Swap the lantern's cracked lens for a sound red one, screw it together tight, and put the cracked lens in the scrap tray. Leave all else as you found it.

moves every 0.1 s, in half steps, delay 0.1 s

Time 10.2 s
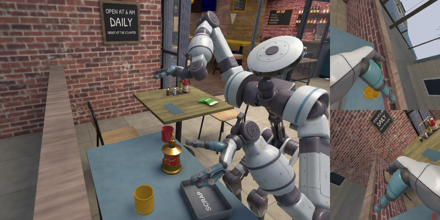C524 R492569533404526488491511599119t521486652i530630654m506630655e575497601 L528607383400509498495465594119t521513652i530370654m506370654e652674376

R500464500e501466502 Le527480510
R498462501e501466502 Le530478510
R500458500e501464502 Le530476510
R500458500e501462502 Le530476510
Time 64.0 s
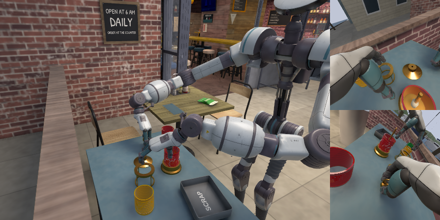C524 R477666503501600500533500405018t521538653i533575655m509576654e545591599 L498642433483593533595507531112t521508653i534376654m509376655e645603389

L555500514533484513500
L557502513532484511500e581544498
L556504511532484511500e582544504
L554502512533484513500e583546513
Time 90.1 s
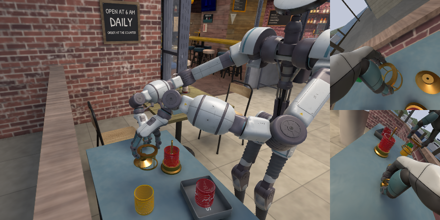C524 R477666503501600500533499405018t521538653i533575655m509577654e545591599 L488627434499600500585501553088t522496653i534387655m509388654e618593405

L565434550501520497500e522494470
L571444555501522497500e523498472
L568452555501524497500e522500475
L565462550501522497500e521502480
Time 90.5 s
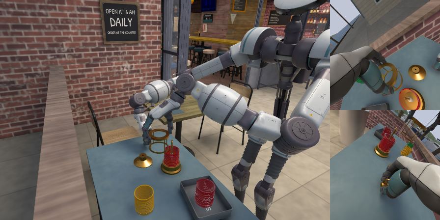C524 R477665503501600500533499405018t521538653i533575655m509577654e545591599 L502612445499600499592501539088t522496653i534387655m509388654e623592398

L554484542502518496500e520506486
L541504534502514499500
L528536523502510499500
L517556513
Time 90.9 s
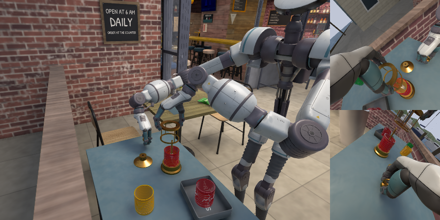C524 R477666503501600500533500405018t521538653i533575655m509577654e545591599 L513611453499600499596501527088t522496653i534387655m509388654e628595396

L508560505501502497500
L501556502
L500540500
L500526500
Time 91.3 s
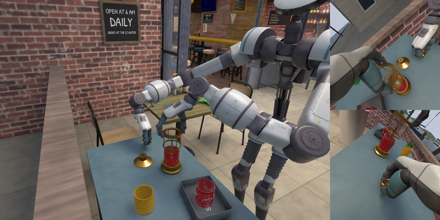C524 R477665503500600500533500405018t521538653i533575655m509577654e545591599 L514623454500600500597500526088t522496653i534387655m509388654e632601398

L500510500
hold
hold
hold
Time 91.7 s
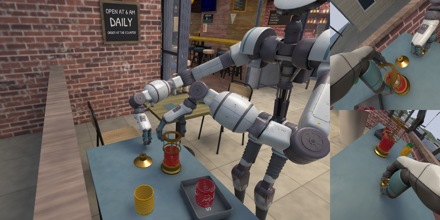C524 R477665503500600500533500405018t521538653i533575655m509577654e545591599 L514626454500600500597500526088t522496653i534387655m509388654e632601398

L502502499501500502500
L501504497504500502500
L501510497
L502516499e507502496
L501528502
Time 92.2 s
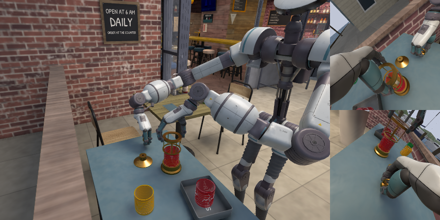C524 R477665503500600500533500405018t521538653i533575655m509577654e545591599 L514627454499600502597500526088t522496653i534387655m509388654e634602398

L500538500
L500544500
L500544500
L500544500
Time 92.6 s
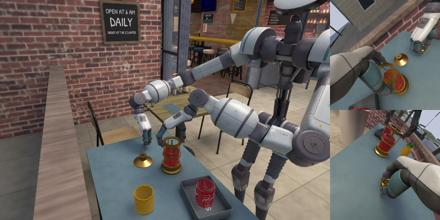C524 R477666503501600500533500405018t521538653i533575655m509577654e545591599 L514636454499600501597500526088t522496653i534387655m509388654e636606399

L500542500
L500530500
L501520502
L501514502
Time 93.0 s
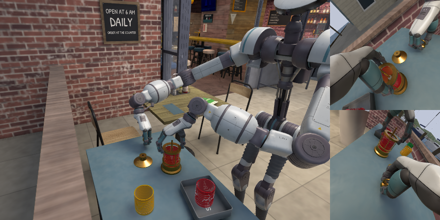C524 R477665503500600500533500405018t521538653i533575655m509577654e545591599 L514644454499600501597500526088t522496653i534387655m509388654e638609400

L500508500
L500504500
hold
hold
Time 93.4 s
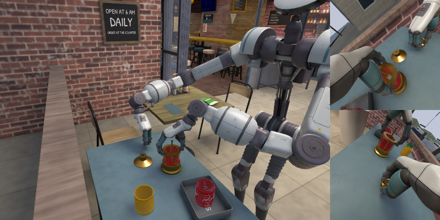C524 R477665503500600500533500405018t521538653i533575655m509577654e545591599 L514646454499600501597500526088t522496653i534387655m509388654e638609401

L500498500t500493500m500504500
Lt500498500i500501500m500501500e499494494
L500496500t500501500i500499500m500499500
hold
Lt500501500i500499500m500499500
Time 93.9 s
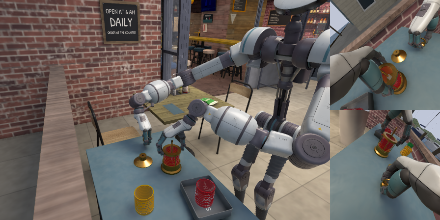C524 R477666503500600500533500405018t521538653i533575655m509577654e545591599 L514646454499600501597500526090t522497653i534387655m509387654e638608400

L500498500i500499500m500499500
Lt500503500i500497500m500497500
Lt500506500i500493500m500493500
Lt500508500i500492500m500492500
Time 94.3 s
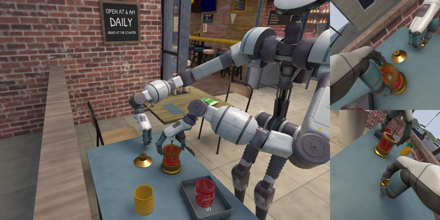C524 R477665503500600500533500405018t521538653i533575655m509577654e545591599 L514645454499600501597500526095t522500653i534384655m509385654e638608400

Lm500494500
hold
L500498500t500497500i500502500m500503500
L500492500t500493500i500506500m500507500
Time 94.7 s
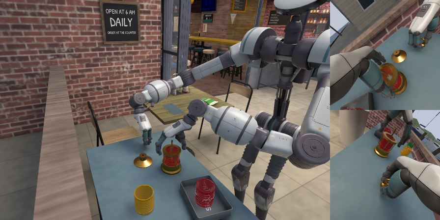C524 R477666503500600500533500405018t521538653i533575655m509577654e545591599 L514645454499600501597500526107t522506653i534378655m509378654e638608400

L500482500t500491500i500508500m500510500
L502468499t500490500i500509500m500510500
L500456500t499490500i500510500m500511500
L494456501t499495500i500511500m500505500
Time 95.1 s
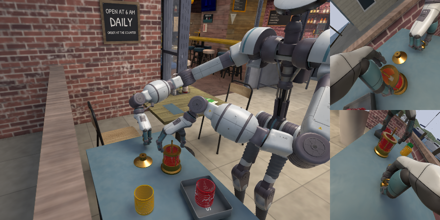C524 R477665503500600500533500405018t521538653i533575655m509577654e545591599 L514639454499600501597500526083t522494653i534389655m509391654e637606399

L483464506t500496500i500504500m500505500
L467484511500502500500t500497500i500504500m500503500
L449500517t500496500
L432512522500502500500t500499500i500502500e449484535
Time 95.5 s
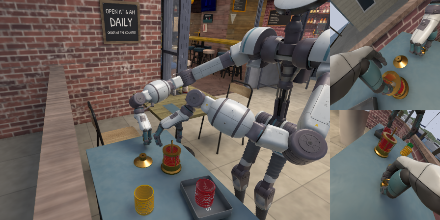C524 R477665503500600500533500405018t521538653i533575655m509577654e545591599 L509635455499600502597500525074t521490653i534396655m509396654e633604401

L420518527498504501500t500495500i500503500m500503500e440480543
L413526529498504501500t500501500i499500500m501500500
L413532529498504501500t500496500i500502500m500502500
L420540527498504501500t500501500i500499500m500499500
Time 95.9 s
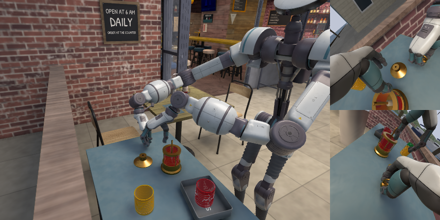C524 R477666503500600500533500405018t521538653i533575655m509577654e545591599 L489640462501600501598499522069t521487653i533398655m509397654e617600414

L432548522
L453552514499502503500t500501500
L468546510
L483534506499502503500
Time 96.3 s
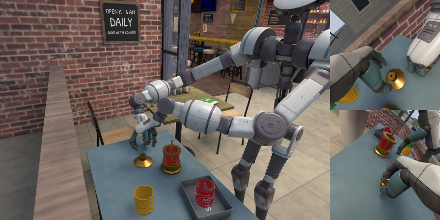C524 R477666503501600500533500405018t521538653i533575655m509577654e545591599 L478649465501600500598499520070t521487653i534397655m509397654e610599423

L492522502
L498512501
hold
hold
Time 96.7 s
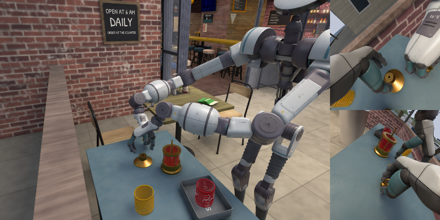C524 R477665503500600500533500405018t521538653i533575655m509577654e545591599 L477654466500600500598500520070t521487653i534397655m509397654e609600426

hold
L499510498t500497500i500503500m500503500e501496497
L499520498t500495500i500505500m500505500
L499536498
L500548500t500496500i500505500m500505500
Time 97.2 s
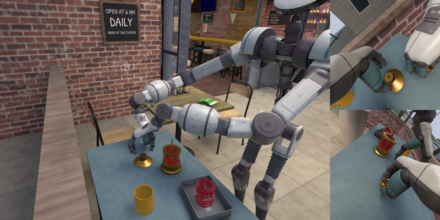C524 R477665503500600500533500405018t521538653i533575655m509577654e545591599 L476656466500600500598500520063t521484653i534401655m509400654e609600427

L499542498t500496500i500505500m500505500
L499526498i500505500m500505500
L502514499t500496500i500506500m500505500
Lt500496500i500506500m500505500
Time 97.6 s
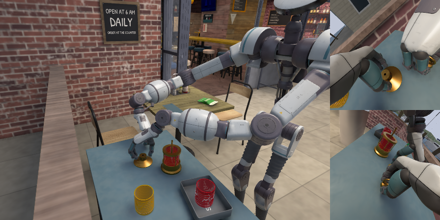C524 R477665503500600500533500405018t521538653i533575655m509577654e545591599 L476664466500600500598500520053t522480653i534406655m509406654e610602429

Lt500496500i500506500m500505500
Lt500496500i500506500m500505500
Lt500496500i500506500m500505500
Lt500495500i500506500m500505500
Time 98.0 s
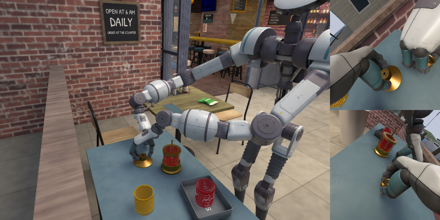C524 R477665503500600500533500405018t521538653i533575655m509577654e545591599 L477665466500600500598500520043t522476653i534413655m509412654e610602429

Lt500495500i500506500m500505500
Lt500495500i500506500m500505500
Lt499500500i500501500m500505500
Lm500505500
